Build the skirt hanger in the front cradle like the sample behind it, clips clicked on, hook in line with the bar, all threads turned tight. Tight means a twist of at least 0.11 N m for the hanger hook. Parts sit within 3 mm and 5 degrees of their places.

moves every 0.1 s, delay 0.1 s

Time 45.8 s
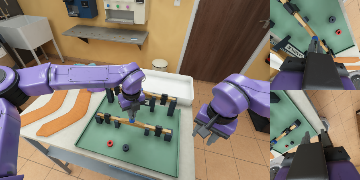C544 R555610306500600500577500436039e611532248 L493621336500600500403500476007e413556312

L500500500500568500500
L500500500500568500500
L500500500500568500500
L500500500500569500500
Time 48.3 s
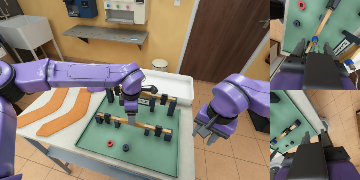C544 R555610306500600500577500436039e611532248 L493621336500600500480500598066e414552311

L500500500500432500500
L500500500500432500500
L500500500500432500500
L500500500500432500500
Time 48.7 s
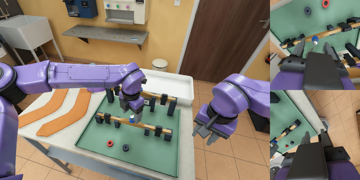C544 R555610306500600500577500436039e611532248 L493621336500600500417500555066e413554312

L500500500500432500500
L500500500500432500500
L500500500500431500500
L500500500500431500500
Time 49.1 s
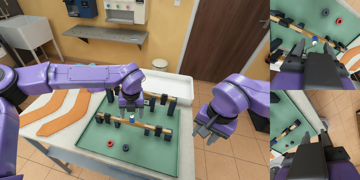C544 R555610306500600500577500436039e611532248 L493621336500600500402500480066e413556312

L500500500500432500500e500510503
L500500500500432501500
L500500500500432501500
L500500500500443500500
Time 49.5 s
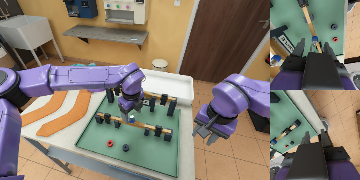C544 R555610306500600500577500436039e611532248 L493621336500600500445500417066e413559313

L500500500500464500500
hold
hold
L500500499500500500460
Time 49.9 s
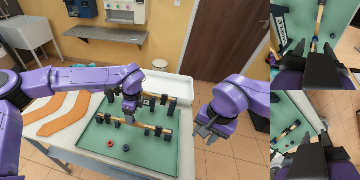C544 R555610306500600500577500436039e611532248 L493621336500600500473500404066e413560313

L500500499500500500460
L500500500500500500460
L500499500500500500473
hold
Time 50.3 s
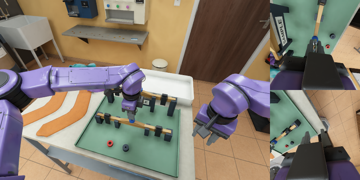C544 R555610306500600500577500436039e611532248 L493621336500600500473500404007e413560313

hold
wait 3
L500500500500522500500
L500500500500544500500
L500500500500561500500
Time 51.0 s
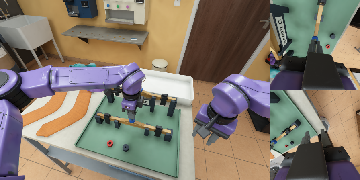C544 R555610306500600500577500436039e611532248 L493621336500600500463500407007e413559313

L500500500500566500500
L500500500500568500500
L500500500500568500500
L500500500500568500500
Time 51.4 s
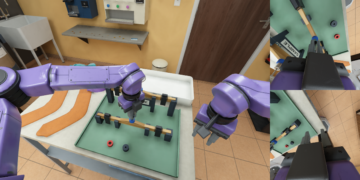C544 R555610306500600500577500436039e611533248 L493621336500600500409500458007e413557313

L500500500500568500500
L500500500500569500500
L500500500500569500500
L500500500500568500500
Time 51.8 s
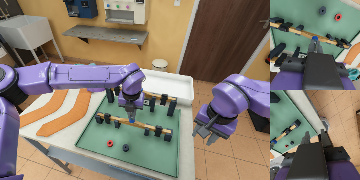C544 R555610306500600500577500436039e611532248 L493621336500600500406500534007e414554312

L500500500500568500500
L500500500500568500500
L500500500500569500500
L500500500500569500500
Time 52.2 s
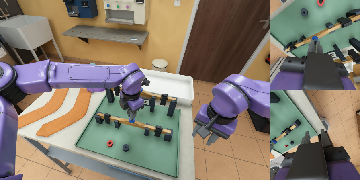C544 R555610306500600500577500436039e611532248 L493621336500600500457500591007e414553311

L500500500500565500500
L500500500500546500500
L500500500500525500500
hold
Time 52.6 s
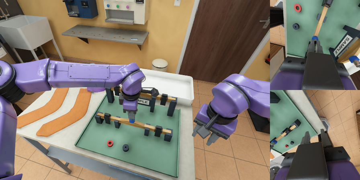C544 R555610306500600500577500436039e611532248 L493621336500600500523500597007e414551311

hold
hold
hold
L500500500500500500540
L500500500500500500540
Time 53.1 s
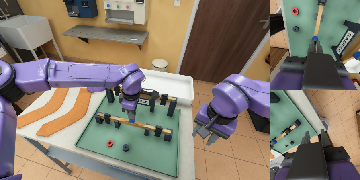C544 R555610306500600500577500436039e611532248 L493621336500600500527500596007e414551311

L500500500500500500540
L500500500500500500526
hold
hold
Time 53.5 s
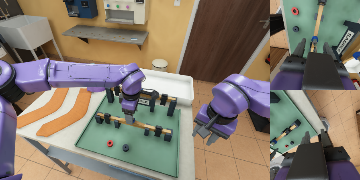C544 R555610306500600500577500436039e611532248 L493621336500600500527500596066e414551311

L500500500500488500500
L500499500500468500500
L500499500500448500500
L500499500500437500500e498507502
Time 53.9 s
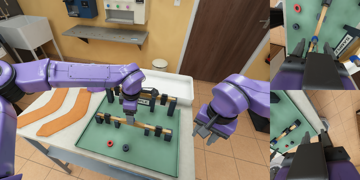C544 R555610306500600500577500436039e611532248 L493621336500600500499500600066e414552311

L500500499500433500500
L500500500500432500500
L500501499500432500500
L500500500500432500500
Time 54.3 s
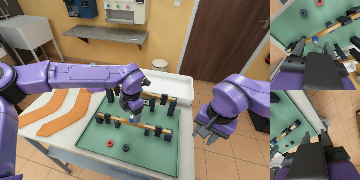C544 R555610306500600500577500436039e611532248 L493621336500600500429500571066e414554312

L500500500500432500500
L500500500500431500500
L499500500500431500500
L499500500500431500500
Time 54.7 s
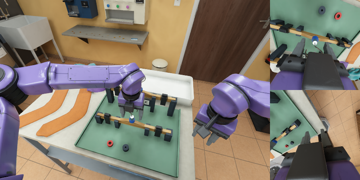C544 R555610306500600500577500436039e611532248 L493621336500600500400500499066e413556312

L500500500500432500500
L500500500500432500500
L500500500500432500500
L500500500500432500500
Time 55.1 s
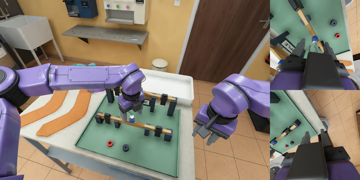C544 R555610306500600500577500436039e611532248 L493621336500600500430501429066e413558313

L500500500500444500500
L500500500500464500500
hold
hold
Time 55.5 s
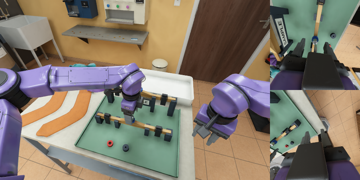C544 R555610306500600500577500436039e611532248 L493621336500600500473501404066e412559313

L500500500500499500460
L500500500500500500460
L500500500500501500460
L500500499500501500467
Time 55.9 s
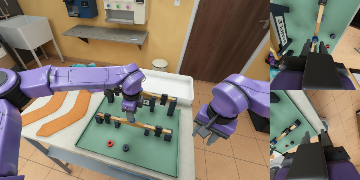C544 R555610306500600500577500436039e611532248 L493621336500600500474501404024e412559313

hold
hold
hold
hold
L500500500500522500500e502501501
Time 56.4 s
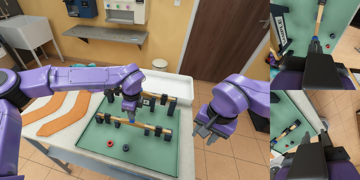C544 R555610306500600500577500436039e611532248 L493621336500600501473501404007e412559313

L500500500500543500500
L500500500500561500500
L500500500500566500500
L500500500500568500500
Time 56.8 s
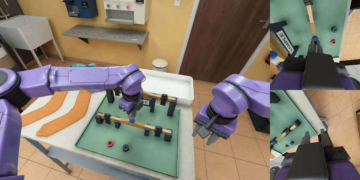C544 R555610306500600500577500436039e611533248 L493622336500600500425500433007e413558313

L500500500500568500500
L500500500500568500500
L500500500500568500500
L500500500500569500500
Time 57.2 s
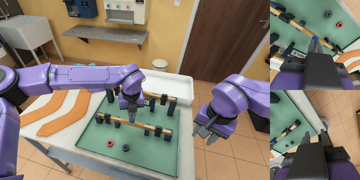C544 R555610306500600500577500436039e611533248 L493622336500600500400500505007e413556312

L500500500500569500500
L500500500500568500500
L500500500500568500500
L500500500500568500500
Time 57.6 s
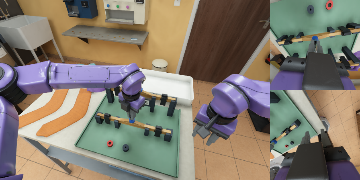C544 R555610306500600500577500436039e611533248 L493622336500600500433500574007e414554312

L500500500500569500500
L500500500500569500500
L500500500500565500500
L500500500500546500500
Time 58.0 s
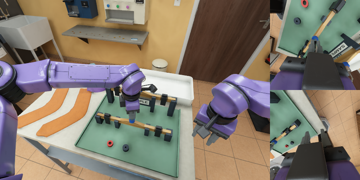C544 R555610306500600500577500436039e611533248 L493622336500600500505500600007e414552311

L500500500500525500500
hold
hold
hold
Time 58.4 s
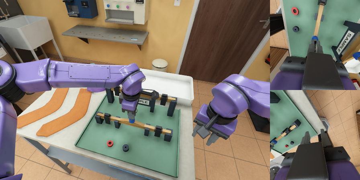C544 R555610306500600500577500436039e611533248 L493622336500600500527500596007e414551311

hold
L500500500500500500540
L500500500500500500540
L500500500500500500540
L500500500500500500540
L500500500500500500540
L500500500500500500540
L500500500500500500523
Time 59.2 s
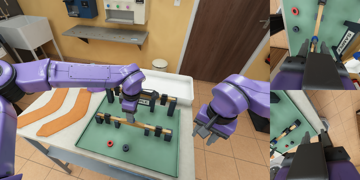C544 R555610306500600500577500436039e611533248 L493622336500600500527500596052e414551311

hold
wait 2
L500499500500488500500
L500499500500468500500
L500499500500448500500e499507502
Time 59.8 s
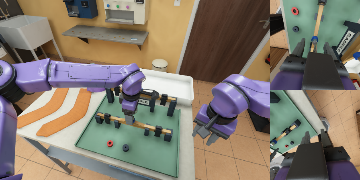C544 R555610306500600500577500436039e611533248 L493622336500600500521500598066e414552311

L499500499500437500500
L499500500500433500500
L500501500500432500500
L500500500500432500500
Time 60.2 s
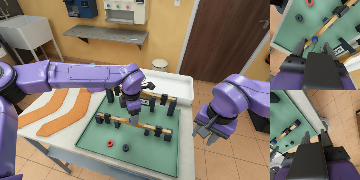C544 R555610306500600500577500436039e611533248 L493621336500600500453500588066e414554312

L500500500500432500500
L500500500500432500500
L500500500500431500500
L500500500500431500500
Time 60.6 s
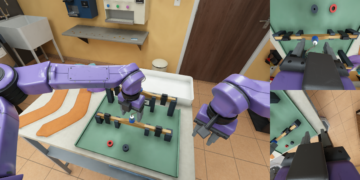C544 R555610306500600500577500436039e611533248 L493622336500600500404500529066e413556312

L500500500500431500500
L500500499500432500500
L500500499500432500500
L500500500500432500500
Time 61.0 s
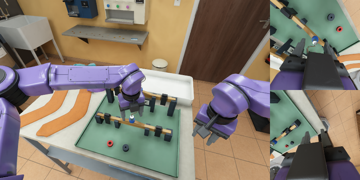C544 R555610306500600500577500436039e611533248 L493622336501600500412501452066e413557313

L500500500500432500500
L500500500500444500500
L500500500500464500500
hold
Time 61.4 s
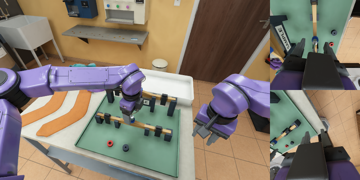C544 R555610306500600500577500436039e611533248 L493622336500600500465501406066e412559313

hold
L500500500500499500460
L500500500500500500460
L500500500500501500460
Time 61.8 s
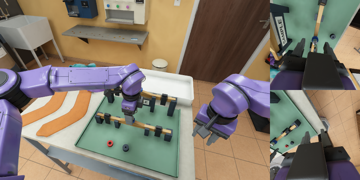C544 R555610306500600500577500436039e611532248 L493622336500600500474500404043e412559313

L500500500500501500472
hold
hold
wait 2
L500499500500521500500
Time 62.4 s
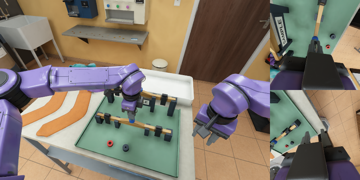C544 R555610306500600500577500436039e611532248 L493622336500600500473500404007e412559313

L500500500500543500500
L500500500500561500500
L500500500500567500500
L500500500500568500500
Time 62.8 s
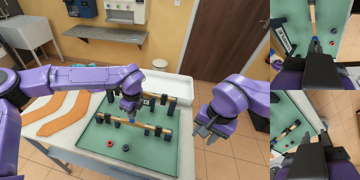C544 R555610306500600500577500436039e611532248 L493622336500600500432500426007e413558313

L500500500500568500500
L500500500500568500500
L500500500500568500500
L500500500500569500500
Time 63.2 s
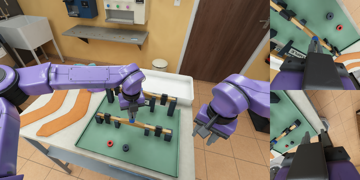C544 R555610306500600500577500436039e611532248 L493622336500600500400500495007e414555312

L500500500500569500500
L500500500500569500500e500497499
L500500500500568500500
L500500500500568500500
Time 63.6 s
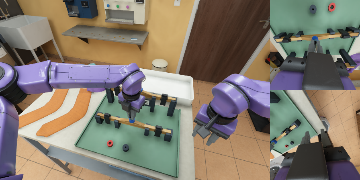C544 R555610306500600500577500436039e611532248 L493622336500600500426500568007e414554312

L500500500500568500500
L500500500500568499500
L500500500500565500500
L500500500500547500500
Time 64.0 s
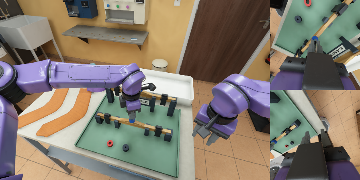C544 R555610306500600500577500436039e611532248 L493622336500600500495500600007e414552311

hold
L500499500500509500500
hold
hold
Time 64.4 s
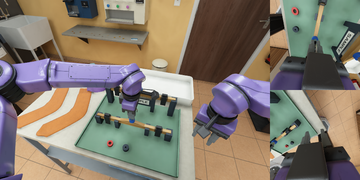C544 R555610306500600500577500436039e611532248 L493622336500600500527500596007e414552311

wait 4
L500499499
hold
hold
hold
L500500500500500500540
L500500500500500500540
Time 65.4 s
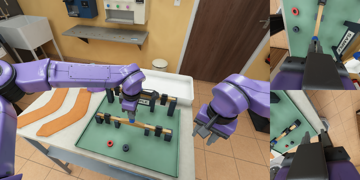C544 R555610306500600500577500436039e611532248 L493622336500600500527500596009e414551311

L500500500500500500540
L500500500500500500526
hold
hold
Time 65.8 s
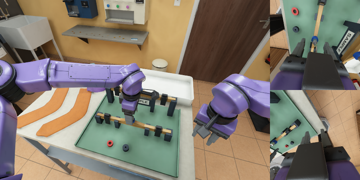C544 R555610306500600500577500436039e611532248 L493622336500600500527500596066e414551311

L500500500500488500500
L500500499500468500500
L500500500500448500500
L500499500500437499500
L500499500500433499500
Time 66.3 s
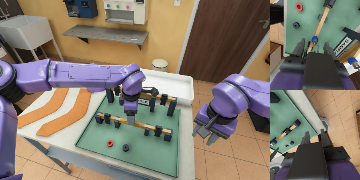C544 R555610306500600500577500436039e611533248 L493622336500600500489500599066e414552311

L499500500500432500500
L499500500500432500500
L500500500500432500500
L500500500500432500500e498508502
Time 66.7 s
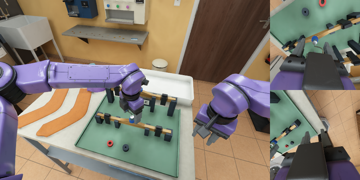C544 R555610306500600500577500436039e611532248 L493621336500600500423500563066e413554312

L500500500500431500500
L500500500500431500500
L500500500500432500500
L500500499500432500500
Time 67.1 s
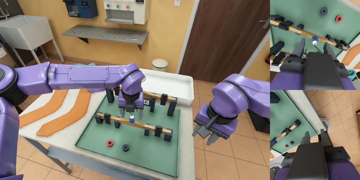C544 R555610306500600500577500436039e611532248 L493621336500600500401500490066e413556312

L500500499500432500500
L500500500500432500500
L500500500500432500500
L500500500500443500500
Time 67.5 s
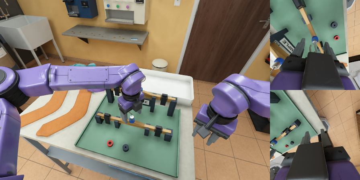C544 R555610306500600500577500436039e611532248 L493621336500600500437500423066e412558313

L500500500500464500500
hold
hold
L500500500500499500460
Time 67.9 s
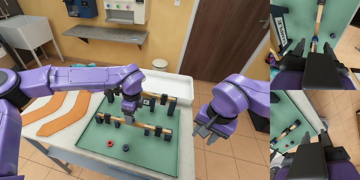C544 R555610306500600500577500436039e611532248 L493621336500600500473500404066e412559313

L500500500500500500460
L500500500500500500460
L500500500500500500464
hold
